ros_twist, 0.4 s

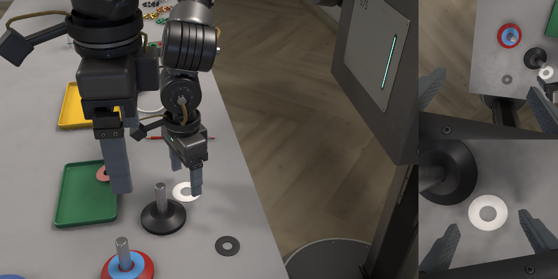R 488 48 42, 0 0 -100, 42 -91 0, 80. L 551 313 324, 0 0 -100, 0 -100 0, 110. Camera 481 693 603, -5 -81 -59, -100 8 -2

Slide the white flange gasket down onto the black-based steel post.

right_twist: {linear: {x: 0.000, y: -0.001, z: -0.060}, angular: {x: 0.00, y: 0.00, z: 0.00}}
right_gripper: {position: 0.080}
left_twist: {linear: {x: 0.000, y: 0.000, z: 0.000}, angular: {x: 0.00, y: 0.00, z: 0.00}}
left_gripper: {position: 0.110}
